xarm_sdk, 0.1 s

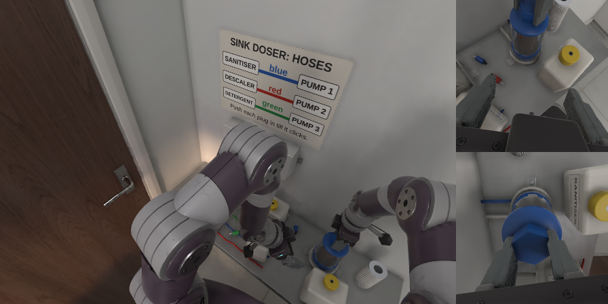R 479 -123 195, 0 1 -100, -100 -2 0, 41. L 365 2 236, 37 -53 -76, -82 -57 -1, 94. Base. Camera 16 41 936, 62 35 -70, 49 -87 0
right.set_servo_cartesian([479.5, -122.5, 194.7, -179.9, 0.6, -88.8])
right.set_gripper_position(368)
left.set_servo_cartesian([364.5, 1.8, 235.7, -179.6, -40.3, -55.5])
left.set_gripper_position(850)
base.move(0.0, 0.0, 0.0)

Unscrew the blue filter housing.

right.set_servo_cartesian([478.6, -125.1, 195.9, -179.3, -0.2, -62.3])
right.set_gripper_position(9)
left.set_servo_cartesian([364.2, 1.2, 235.8, -179.5, -40.3, -55.6])
base.move(0.1, 0.0, 0.0)
